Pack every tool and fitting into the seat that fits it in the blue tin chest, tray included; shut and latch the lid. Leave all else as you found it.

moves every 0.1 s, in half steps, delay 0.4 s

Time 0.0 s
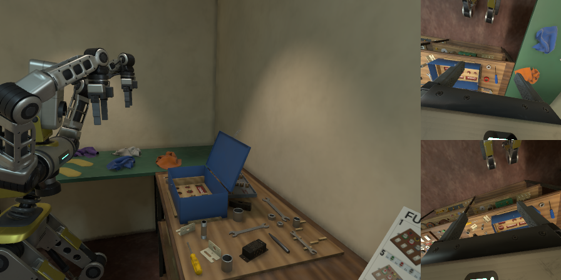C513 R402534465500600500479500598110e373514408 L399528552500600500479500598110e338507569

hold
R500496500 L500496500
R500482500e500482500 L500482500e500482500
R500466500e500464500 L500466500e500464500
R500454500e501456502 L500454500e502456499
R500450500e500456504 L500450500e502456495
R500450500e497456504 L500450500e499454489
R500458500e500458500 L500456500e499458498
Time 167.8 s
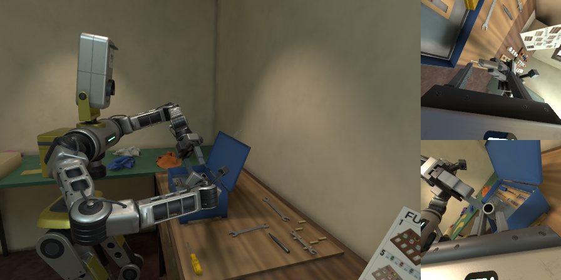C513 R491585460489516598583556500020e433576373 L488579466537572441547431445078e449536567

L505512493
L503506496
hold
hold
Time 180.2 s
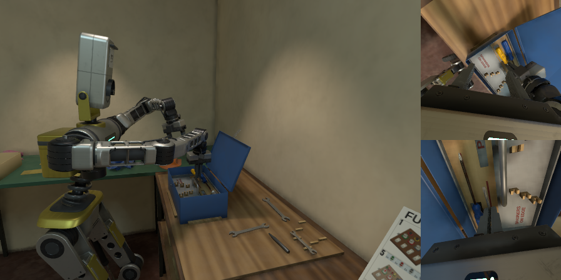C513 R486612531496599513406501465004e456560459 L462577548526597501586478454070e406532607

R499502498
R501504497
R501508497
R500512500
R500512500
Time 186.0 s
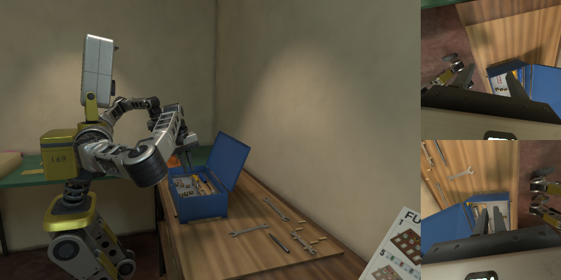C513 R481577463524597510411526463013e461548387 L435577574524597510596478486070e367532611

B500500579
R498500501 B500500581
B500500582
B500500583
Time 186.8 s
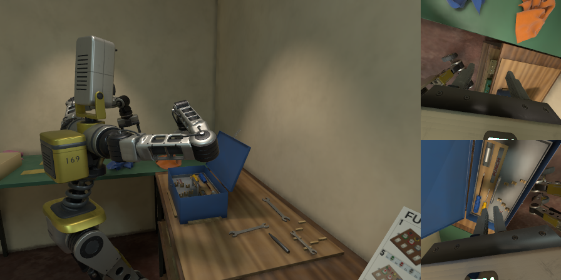C513 R477577518516597520440526424013e498548446 L383577592516597520591478535070e303532590

B500500581
B500500580
B500500578
B500500575
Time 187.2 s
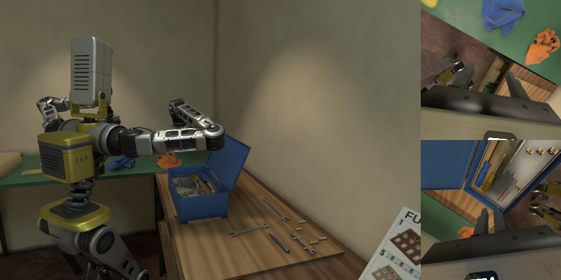C513 R467577541511597523459526413013e503548470 L358577592511597523581478554070e284532574

B500500572
B500500569
B500500565
B500500561
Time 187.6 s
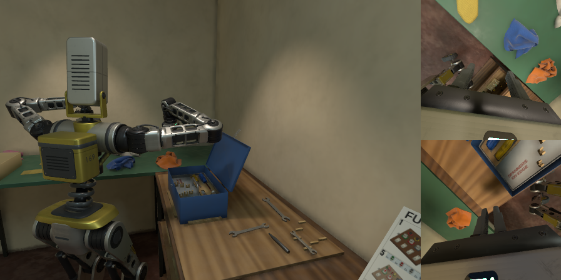C513 R448577564504597526484526405013e500548510 L329577584505597525563478574070e260532543

R502500499 B500500556
B500500552
B500500547
L501500502 B500500542
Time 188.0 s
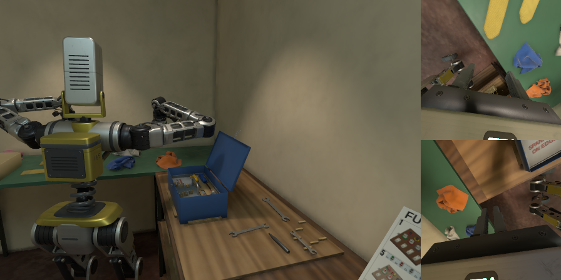C513 R430577577499597526503526403013e492548535 L310577573499597526547478585070e251532519

B500500536
B500500531
B500500525
B500500519
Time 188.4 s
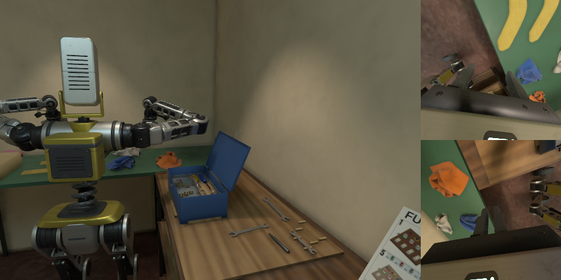C513 R417577584496597526516526405013e486548548 L299577564496597525535478591070e247532505

R502500499 B500500513
L501500502 B500500508
B497500503
B488500500
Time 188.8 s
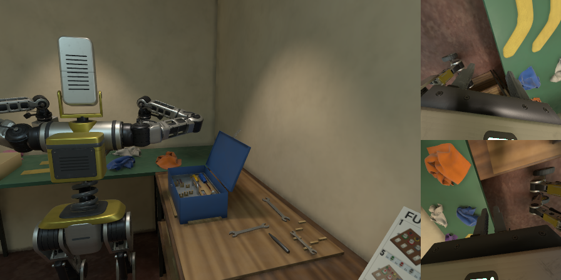C513 R408577588493597525525526407013e479548559 L292577557494597525527478594070e246532492

B475500499
B462500499
B451500500
B444500500
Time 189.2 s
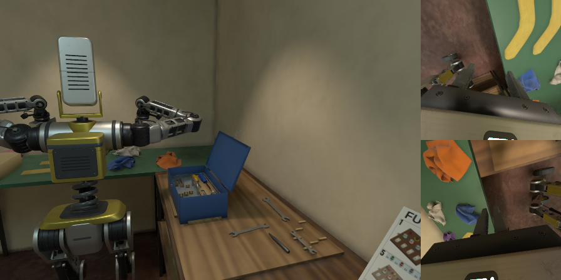C513 R406577587493597525527526407013e477548562 L291577555493597525525478594070e246532489

B441500500
B441500499
B443500499
B450500500
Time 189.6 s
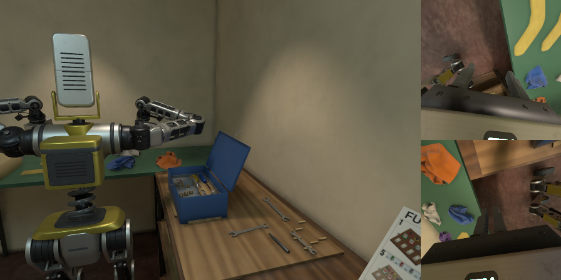C513 R412577567493597525526526407013e483548540 L297577534493597525525478594070e252532468

B460500500
B472500500
R500502504 B485500500
B496500497
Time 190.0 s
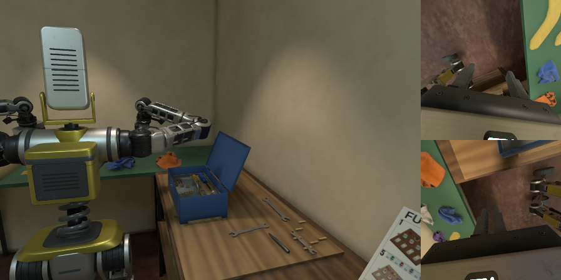C513 R418577545493597525526526407013e488548521 L303577512493597525525478594070e257532449

B501500489
B501500478
B500500467
L502500499500502500500 B500500457
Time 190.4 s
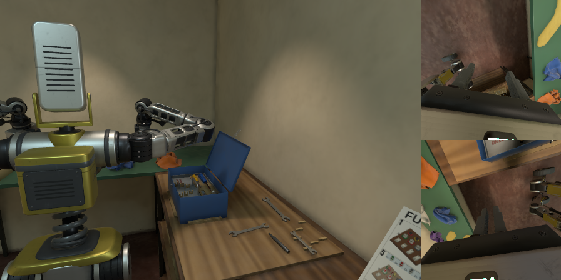C513 R421577534493596525526526407013e492548508 L306577502493597525525477594070e261532436

R502500499 L503500501 B500500448
B499500440
R502500499 B499500433
R502500499500502500500 B500500428
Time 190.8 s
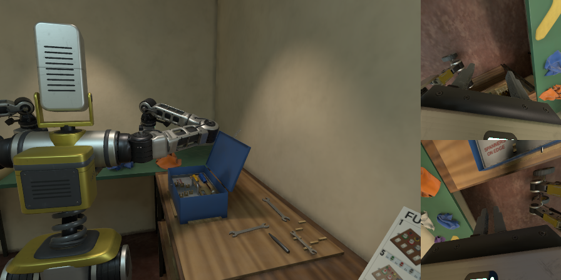C513 R431577531495597526517526405013e499548498 L313577511496597525535478591070e262532449

L501500502 B500500425
B500500424
B500500424
B500500425
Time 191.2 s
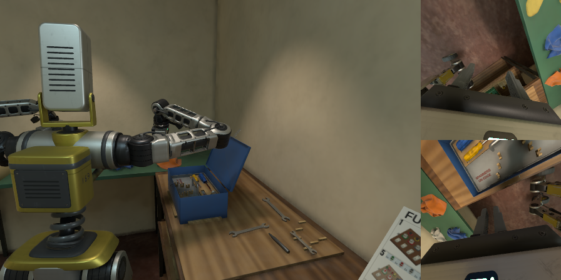C513 R448577522500597526500526403013e508548481 L328577522500597526550478583070e266532467

B500500429
B500500435
B500500441
B500500449
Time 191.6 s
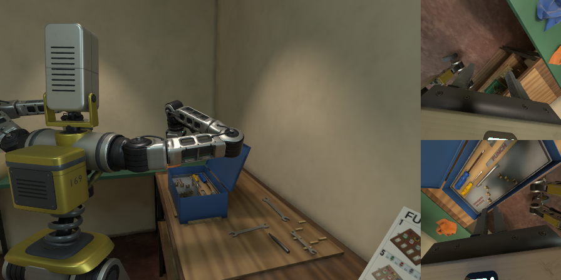C513 R470577503507597525474526407013e517548444 L355577535507597525570478567070e282532501

L498500501 B500500458
R498500501 B500500469
L497500499 B500500480
B500500491
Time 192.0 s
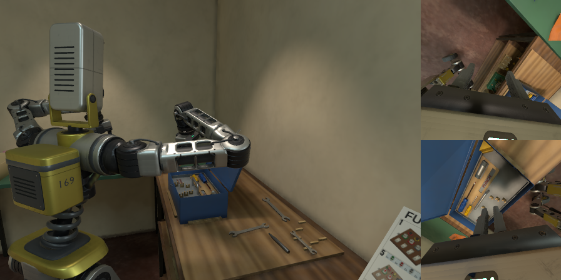C513 R481577488511597524459526413013e518548425 L373577539511597523581478555070e294532516

R499500503500498500500
L498500501
hold
hold
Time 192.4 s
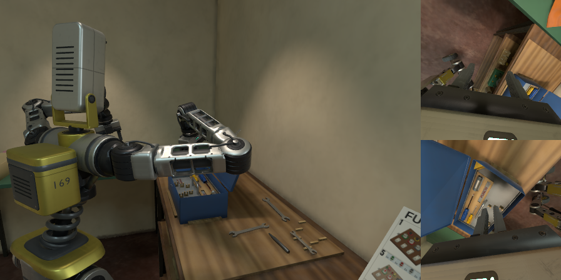C513 R486577480513597523452526416013e517548412 L381577540513597522585478548070e302532525

R522510491498504501511
R546520480497510504500
R567528469494516506500
R582534463494518506500
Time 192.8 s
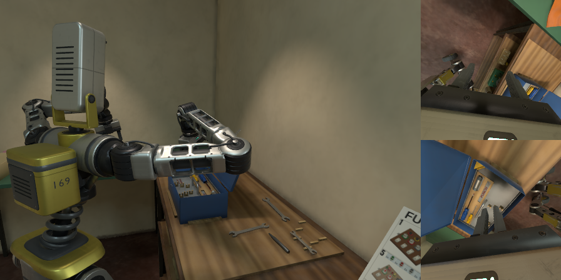C513 R486577481513597523453526416013e517548412 L381577540513597522585478548070e302532525

R589536462494520506500
R588536460493520504500
R588538460491520505500
R588538460491520505500
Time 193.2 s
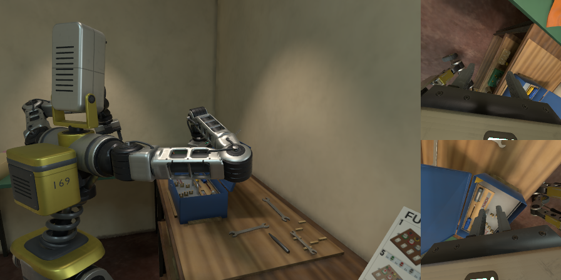C513 R500583475511598518443521421024e516551400 L381577540513597522585478548070e302532525

R589536462493520504500
R587536463492520502500
R586536461492520502500
R588536460492520502500
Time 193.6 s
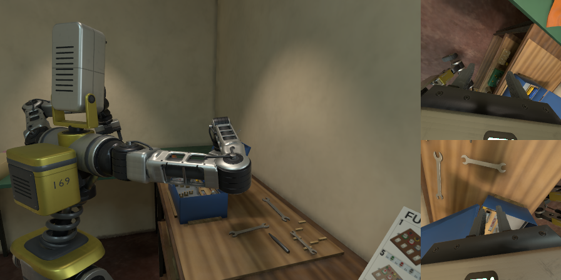C513 R517590467509599511432515428024e514553392 L381577540513597522585478548070e302532525

R589536462494520501500
R587538463494520501500
R587536463492522502500
R589536462491522500500
